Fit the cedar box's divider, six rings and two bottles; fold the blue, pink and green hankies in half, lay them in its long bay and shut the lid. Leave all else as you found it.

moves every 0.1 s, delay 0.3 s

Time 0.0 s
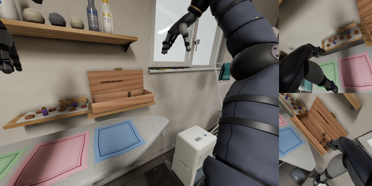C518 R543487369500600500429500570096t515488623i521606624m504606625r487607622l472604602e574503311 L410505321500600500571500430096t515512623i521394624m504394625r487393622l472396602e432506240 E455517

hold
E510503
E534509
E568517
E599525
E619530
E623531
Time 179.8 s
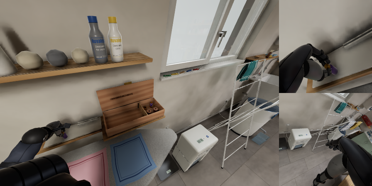C535 R649537237500600500543500590096t515488623i521606624m504606625r487607622l472604602e632557175 L382637336490598517550519416011t515466625i524440625m507441626r490460566l478461560e398613229 E526534

Lt501489497r500500497l501500497
Lt501489497i499504498m500507497r500500497l501499497
Li499505498m500507497r500500497l501499497
Lr500500497
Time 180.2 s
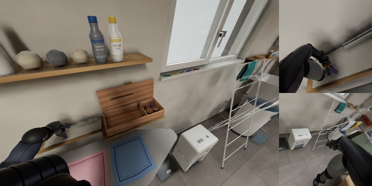C535 R649537237500600500543500590096t515488623i521606624m504606625r487607622l472604602e632557175 L382637336490598517550519416009t515465625i524442626m506441626r490460565l478461559e398613229 E526534

Lr500500497l500500498
Lr500500497l500500498
Ll500500498
Lr500499498l500499498
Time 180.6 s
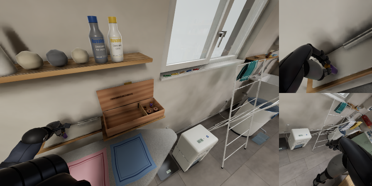C535 R649537237500600500543500590096t515488623i521606624m504606625r487607622l472604602e632557175 L382637336490598517550519416008t515465625i524442625m506442626r490460561l479460555e398613229 E526534

Lt500489496i499505498r500499498l500499498
L499496501
L500492501t500488496m500507497r500499499l500499499
L501489500
L503486501
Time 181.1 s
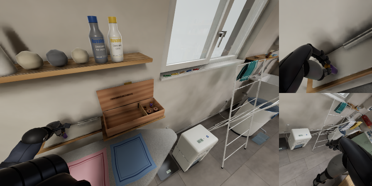C535 R649537237500600500543500590096t515488623i521606624m504606625r487607622l472604602e632557175 L382637336490598516550519416008t515465625i524442625m506442626r490459557l478459552e398613229 E526534

L507484504i499505499r499499499
L512484507
L518485509501500500500t500487496i499506498m499508497r500499499
L523485512501500501500
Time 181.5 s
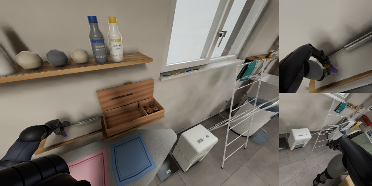C535 R649537237500600500543500590096t515488623i521606624m504606625r487607622l472604602e632557175 L383632337490598517550519416008t515465624i524442625m507442626r490458557l478458551e396612231 E526534

L527483514501500501500
L530482515501500501500
L533485516501501501500e492498530
L536489517502502500500e493497532
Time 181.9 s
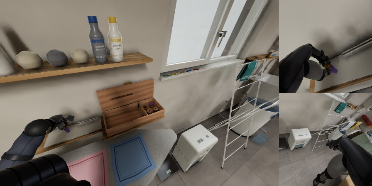C535 R649537237500600500543500590096t515488623i521606624m504606625r487607622l472604602e632557175 L390626340489598518550521416008t515465625i524443625m506442626r490457556l478458551e394612236 E526534

L537493517502502500500e494497533
L538496516501502501500
L539496516501502501500
L539496517501503500500
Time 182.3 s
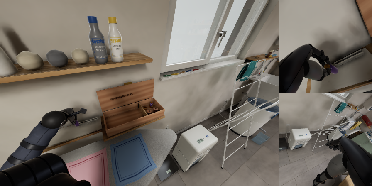C535 R649537237500600500543500590096t515488623i521606624m504606625r487607622l472604602e632557175 L406619348488597521548524416008t515465625i524443625m506442626r490457556l478458551e390612253 E526534

L539496517501503500500
L539497516501503500500
L539497516501502500500
L539497516501502500500e510492543
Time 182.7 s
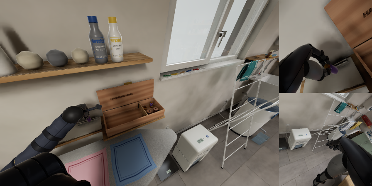C535 R649537237500600500543500590096t515488623i521606624m504606625r487607622l472604602e632557175 L423618356488597522545526414008t515465625i524443625m506442626r490457556l478458551e390610271 E526534

L538497517501502500500
L538499518500502500500
L538499518499502499500
L538499518499503499500
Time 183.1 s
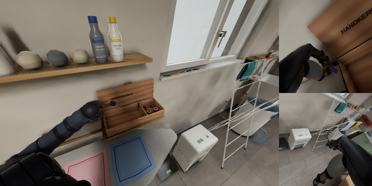C535 R649537237500600500543500590096t515488623i521606624m504606625r487607622l472604602e632557175 L440616363488596525542528414008t515465625i524443625m506442626r490457556l478458551e395607290 E526534

L538500518
L539500518499502499500
L539500518499502499500
L538499519499502499500
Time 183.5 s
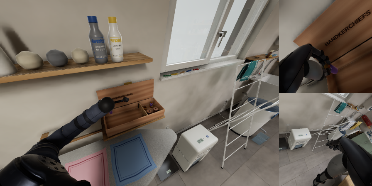C535 R649537237500600500543500590096t515488623i521606624m504606625r487607622l472604602e632557175 L454616370488596524540526412008t515465625i524443625m506442626r490457556l478458551e405610301 E526534

L538499518500502499500
L538500518500502499500
L537500518
L537500518499502500500e533494516
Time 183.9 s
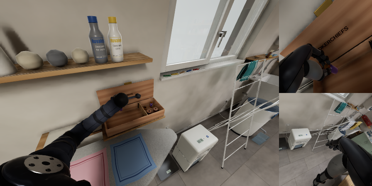C535 R649537237500600500543500590096t515488623i521606624m504606625r487607622l472604602e632557175 L471616378490597522538525411008t515465625i524443625m506442626r490457556l478458551e422613312 E526534

L538500518499502499500
L537500519500502499500
L535500519500502499500
L533501518499501499500
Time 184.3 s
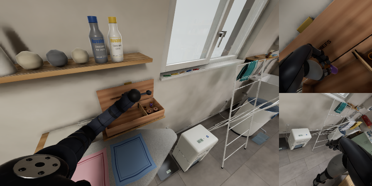C535 R649538237500600500543500590096t515488623i521606624m504606625r487607622l472604602e632557176 L490616387491597521536523409008t515465625i524443625m506442626r490457556l478458551e442612321 E526534

L530502518499500499500
L527503519499500499500
L523504517499500499500
L518507513499500499500
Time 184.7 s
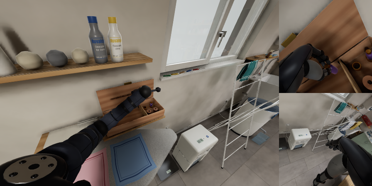C535 R649538237500600500543500590096t515488623i521606624m504606625r487607622l472604602e632557176 L503617394492598520534521409008t515465625i524443625m506442626r490457556l478458551e453609324 E526534

L512512509
L506516506
L503517504
L501517502
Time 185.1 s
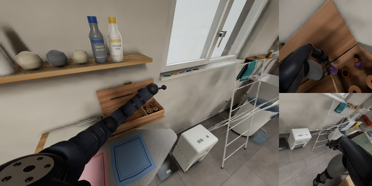C535 R649538237500600500543500590096t515488623i521606624m504606625r487607622l472604602e632557176 L514619401493598518535519408008t515465625i524443625m506442626r490457556l478458551e464605326 E526534

L500515501
L500512501
L500508500e497501500
L500506500
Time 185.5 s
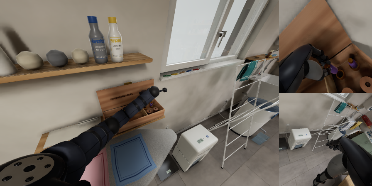C535 R649538237500600500543500590096t515488623i521606624m504606625r487607622l472604602e632557176 L516627404493598518535519408008t515465625i524443625m506442626r490457556l478458551e466607324 E526534

hold
hold
hold
L500501499
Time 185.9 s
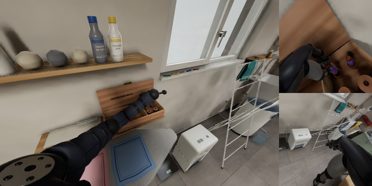C535 R649537237500600500543500590096t515488623i521606624m504606625r487607622l472604602e632557175 L516630404493598518535519408008t515465625i524443625m506442626r490457556l478458551e465607324 E526534

L500503498
L500504498
L500505499
L500505500
L500505500
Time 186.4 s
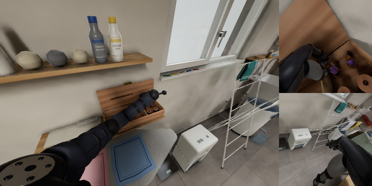C535 R649537237500600500543500590096t515488623i521606624m504606625r487607622l472604602e632557175 L516631403493598518535519408008t515465625i524443625m506442626r490457556l478458551e465608324 E526534

L500505500
L499505500
L499505500
L499505500
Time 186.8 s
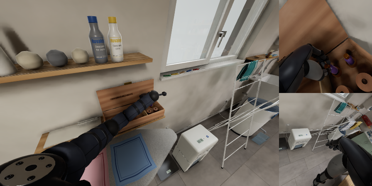C535 R649537237500600500543500590096t515488623i521606624m504606625r487607622l472604602e632557175 L516633403493598518535519408008t515465625i524443625m506442626r490457556l478458551e465609323 E526534

L500505500
L500505499
L500505499
L500504500
